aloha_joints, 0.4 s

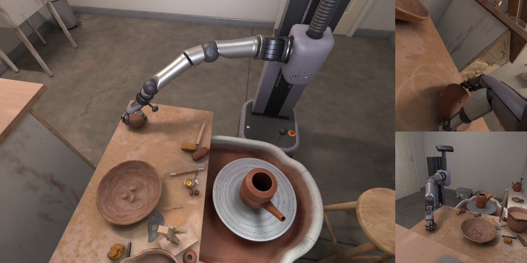R joints 120 69 6 38 -47 -26 20, 419 -735 30, 13 -5 -99, 47 -88 10, 81, tips 13 -11 102, 17 84 106, 3 91 104, -10 91 101. Torso joints 493. Camera 935 -310 819, -54 -13 -83, -19 98 -2
[2.090, 1.211, 0.113, 0.665, -0.814, -0.451, 0.356, 1.00, 0.013, -0.011, 0.102, 0.017, 0.084, 0.106, 0.003, 0.091, 0.104, -0.010, 0.091, 0.101, 0.493]

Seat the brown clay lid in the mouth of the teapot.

[2.092, 1.212, 0.111, 0.667, -0.816, -0.451, 0.358, 1.00, 0.013, -0.013, 0.102, 0.017, 0.084, 0.105, 0.003, 0.083, 0.105, -0.011, 0.078, 0.102, 0.493]
